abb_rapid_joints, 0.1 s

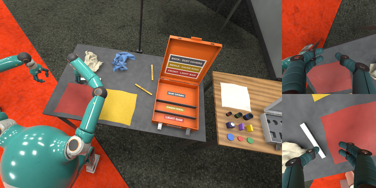R joints 132 41 -74 68 102 -101 -111, 588 -40 129, -2 0 -100, -98 20 2, 50, tips 0 -34 146, 12 33 147, -12 33 147. L joints 151 79 -108 98 -64 86 25, 527 259 130, 0 -1 -100, 95 -33 0, 30, tips 0 25 144, 12 -22 145, -12 -22 145. Torso joints 319. Base. Camera 38 -569 1124, 46 5 -89, 19 -98 5
T_ROB_R: MoveAbsJ [131.8,41.0,-74.2,67.9,101.9,-101.0,-110.8], vmax, fine, tool0;
T_ROB_R: g_MoveTo 50.1;
T_ROB_R: Set_thumb [0.0,-34.1,145.5];
T_ROB_R: Set_index [11.5,33.1,146.5];
T_ROB_R: Set_middle [-11.5,33.1,146.5];
T_ROB_L: MoveAbsJ [150.6,79.2,-108.2,97.9,-64.1,86.5,24.8], vmax, fine, tool0;
T_ROB_L: g_MoveTo 30.1;
T_ROB_L: Set_thumb [0.0,24.8,144.1];
T_ROB_L: Set_index [11.5,-22.4,145.3];
T_ROB_L: Set_middle [-11.5,-22.4,145.3];
Set_torso [318.5];
Set_base [0.0,0.0,0.0];

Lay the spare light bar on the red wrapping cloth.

T_ROB_R: MoveAbsJ [130.8,37.6,-74.6,60.4,99.1,-100.0,-125.0], vmax, fine, tool0;
T_ROB_R: g_MoveTo 52.8;
T_ROB_R: Set_thumb [0.0,-35.4,145.8];
T_ROB_R: Set_index [11.5,34.6,146.7];
T_ROB_R: Set_middle [-11.5,34.6,146.7];
T_ROB_L: MoveAbsJ [151.7,77.0,-110.4,97.9,-63.2,84.2,34.3], vmax, fine, tool0;
T_ROB_L: g_MoveTo 40.1;
T_ROB_L: Set_thumb [0.0,29.4,145.3];
T_ROB_L: Set_index [11.5,-28.0,146.3];
T_ROB_L: Set_middle [-11.5,-28.0,146.3];
Set_base [0.1,0.1,0.0];
